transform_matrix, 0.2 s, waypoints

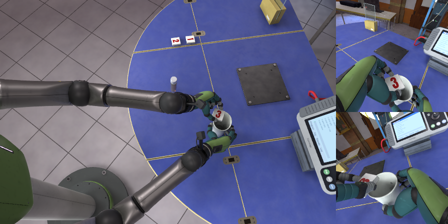R 786 -42 82, 45 74 -51, 86 -52 1, 56, tips 15 13 124, 21 84 125, 4 84 125, -12 80 122, -28 82 110. L 775 -11 162, 42 -54 -73, -79 -62 0, 24, tips 16 -19 124, 15 -71 125, 6 -45 63, -11 -43 56, -22 -42 51. Camera 459 -278 1030, 15 36 -92, 92 -39 0
right matrix: 0.253 0.855 0.452 0.786 0.437 -0.518 0.735 -0.042 0.863 0.011 -0.505 0.082; gripper: 0.056; thumb: 0.015 0.013 0.124; index: 0.021 0.084 0.125; middle: 0.004 0.084 0.125; ring: -0.012 0.080 0.122; little: -0.028 0.082 0.110
left matrix: 0.449 -0.788 0.421 0.775 -0.574 -0.615 -0.540 -0.011 0.685 0.001 -0.729 0.162; gripper: 0.024; thumb: 0.016 -0.019 0.124; index: 0.015 -0.071 0.125; middle: 0.006 -0.045 0.063; ring: -0.011 -0.043 0.056; little: -0.022 -0.042 0.051

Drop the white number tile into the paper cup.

right matrix: 0.253 0.856 0.451 0.785 0.437 -0.517 0.736 -0.042 0.863 0.011 -0.505 0.082; gripper: 0.041; thumb: 0.015 0.020 0.124; index: 0.021 0.080 0.125; middle: 0.004 0.081 0.125; ring: -0.012 0.079 0.122
left matrix: 0.447 -0.787 0.425 0.784 -0.571 -0.617 -0.541 -0.027 0.688 -0.001 -0.726 0.153; gripper: 0.009; thumb: 0.017 -0.033 0.122; index: 0.016 -0.057 0.122; middle: 0.006 -0.046 0.063
